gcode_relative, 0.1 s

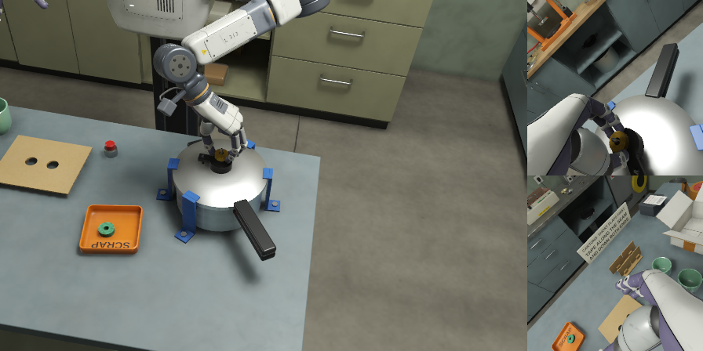R 483 -177 1155, 57 59 -58, 50 -80 -33, 96, tips 15 -12 123, 21 106 124, 4 106 125, -13 107 122, -28 104 102. L 578 276 960, 0 0 -100, -8 -100 0, 22, tips 15 -29 124, 24 -66 125, 6 -66 125, -11 -43 56, -22 -42 51. Camera 1412 413 1777, -69 -3 -72, -14 99 9

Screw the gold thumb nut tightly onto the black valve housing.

T1 G91 G1 X0.0 Y-0.1 Z0.0
T2 G91 G1 X-0.3 Y0.1 Z-0.6 A0.0 B0.0 C-11.1 S7.6
